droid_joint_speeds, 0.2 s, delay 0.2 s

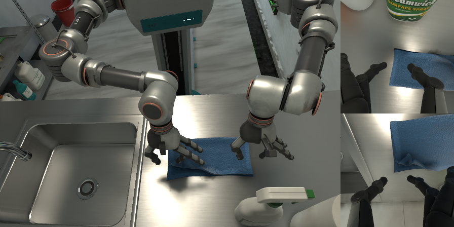R joints 92 19 -93 86 78 -84 -16, 706 -95 83, 25 -3 -97, 11 99 0, 45, tips 0 -32 145, 23 103 129, 0 30 147, -23 103 129. L joints 99 23 -105 59 -84 72 -60, 731 159 82, 25 -2 -97, -10 -99 0, 46, tips 0 33 145, 23 -103 129, 0 -31 146, -23 -101 130. Torso joints 686. Base. Camera 965 -54 716, -56 -2 -83, 12 99 -10

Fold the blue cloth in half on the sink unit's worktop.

[0.21, 0.13, 0.10, 0.48, 0.20, -0.20, 0.31, 0.65, 0.000, 0.000, 0.000, 0.000, 0.000, 0.000, 0.000, 0.000, 0.000, 0.000, 0.000, 0.000, 0.26, 0.26, 0.04, 0.57, 0.03, 0.17, 0.29, 0.63, 0.000, 0.000, 0.000, 0.000, 0.000, 0.000, 0.000, 0.000, 0.000, 0.000, 0.000, 0.000, -0.003, 0.000, 0.000, 0.00]
